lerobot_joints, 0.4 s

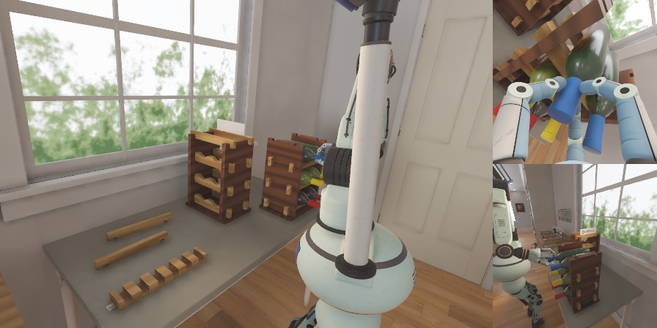R joints 98 33 125 89 72 -95, 147 -459 325, 89 -24 -39, -4 -89 46, 24, tips 0 -22 146, 13 9 140, -19 11 145. Torso joints 303. Base. Camera -68 814 663, 40 -87 -30, -90 -44 7
{"j1.pos": 98.4, "j2.pos": 33.3, "j3.pos": 124.5, "j4.pos": 88.9, "j5.pos": 71.8, "j6.pos": -94.9, "grip.pos": 17, "thumb_x.pos": 0.0, "thumb_y.pos": -22.2, "thumb_z.pos": 145.5, "index_x.pos": 12.9, "index_y.pos": 8.8, "index_z.pos": 140.4, "middle_x.pos": -18.6, "middle_y.pos": 10.9, "middle_z.pos": 145.1, "t1.pos": 302.7, "forward.pos": 0.0, "left.pos": 0.0, "turn_left.pos": 0.0}

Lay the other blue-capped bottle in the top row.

{"j1.pos": 98.0, "j2.pos": 33.1, "j3.pos": 124.5, "j4.pos": 88.6, "j5.pos": 70.8, "j6.pos": -94.5, "grip.pos": 7, "thumb_x.pos": 0.0, "thumb_y.pos": -19.9, "thumb_z.pos": 144.3, "index_x.pos": 11.7, "index_y.pos": 7.5, "index_z.pos": 140.3, "middle_x.pos": -14.8, "middle_y.pos": 9.9, "middle_z.pos": 143.6, "t1.pos": 302.7, "forward.pos": 0.0, "left.pos": 0.0, "turn_left.pos": 0.0}
